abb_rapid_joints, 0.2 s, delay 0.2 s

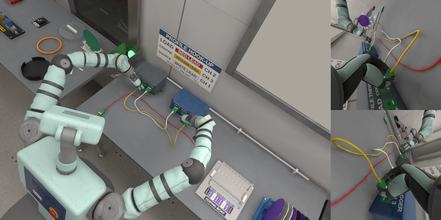R joints 129 58 -127 70 -24 54 65, 693 -186 838, 30 0 -95, -4 100 -1, 21, tips 13 23 104, 17 56 105, 3 55 105. L joints 130 56 -127 71 -22 49 67, 694 164 837, 32 0 -95, 3 100 1, 21, tips 13 -23 104, 18 -57 105, 4 -57 105. Torso joints 93. Base. Camera 93 -355 1900, 47 24 -85, 62 -77 12
T_ROB_R: MoveAbsJ [128.5,58.0,-126.6,69.7,-24.0,53.7,64.9], vmax, fine, tool0;
T_ROB_R: g_MoveTo 20.5;
T_ROB_R: Set_thumb [13.2,22.6,103.9];
T_ROB_R: Set_index [17.3,56.2,104.7];
T_ROB_R: Set_middle [3.3,55.2,105.2];
T_ROB_L: MoveAbsJ [129.8,55.9,-127.5,71.4,-22.3,49.3,67.4], vmax, fine, tool0;
T_ROB_L: g_MoveTo 20.8;
T_ROB_L: Set_thumb [13.2,-23.4,104.0];
T_ROB_L: Set_index [17.5,-57.1,104.9];
T_ROB_L: Set_middle [4.1,-56.6,105.0];
Set_torso [92.7];
Set_base [0.0,0.0,0.0];

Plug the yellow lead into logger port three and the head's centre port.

T_ROB_R: MoveAbsJ [126.4,57.0,-124.5,66.4,-24.3,54.0,60.9], vmax, fine, tool0;
T_ROB_R: g_MoveTo 5.4;
T_ROB_R: Set_thumb [13.2,33.0,101.8];
T_ROB_R: Set_index [17.7,51.1,104.0];
T_ROB_R: Set_middle [3.5,50.3,103.3];
T_ROB_L: MoveAbsJ [127.4,53.6,-125.8,65.4,-22.7,53.0,64.0], vmax, fine, tool0;
T_ROB_L: g_MoveTo 5.3;
T_ROB_L: Set_thumb [13.3,-32.6,101.7];
T_ROB_L: Set_index [17.4,-52.0,103.6];
T_ROB_L: Set_middle [3.6,-52.1,103.4];
Set_base [0.2,0.0,0.0];
